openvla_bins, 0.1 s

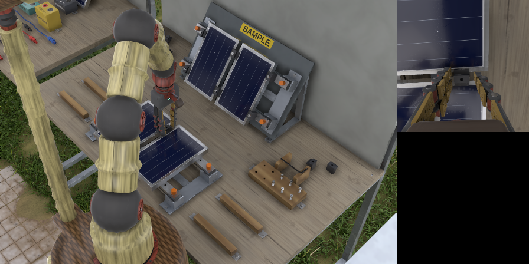R -114 -25 1912, 0 69 72, 74 -48 46, 44. Base. Camera 1475, 0 -69 -73

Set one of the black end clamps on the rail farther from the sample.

129 127 126 128 128 128 86 128 128 128
